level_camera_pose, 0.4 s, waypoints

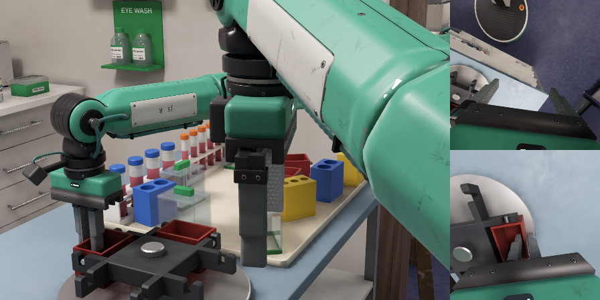R -226 427 933, 0 100 1, -88 0 48, 15. L 31 221 519, 0 100 0, -20 0 -98, 110. Base. Camera 1354, -1 28 96, 100 2 0
R443607483500600501412500548015 L508555380500600500480500402110 B500500500

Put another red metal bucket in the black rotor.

R444599484499600500413499549015
